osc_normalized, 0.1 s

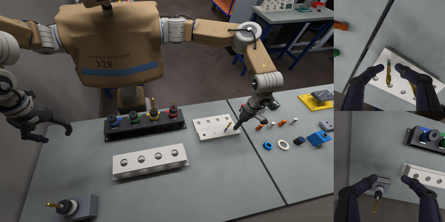R 418 -209 291, 0 0 -100, -21 98 0, 50, tips 0 -34 146, 0 33 147. L 386 548 73, 0 0 -100, 57 -82 0, 22, tips 0 20 146, 0 -19 147. Base. Camera 702 96 738, -58 13 -81, 19 98 2

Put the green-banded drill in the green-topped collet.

[0.000, 0.000, 0.000, 0.000, 0.000, 0.000, 0.20, 0.000, 0.000, 0.000, 0.000, 0.000, 0.000, 0.000, 0.000, 0.000, 0.000, 0.000, 0.000, 0.78, 0.000, -0.013, 0.000, 0.000, 0.013, 0.000, 0.000, 0.000, 0.000]
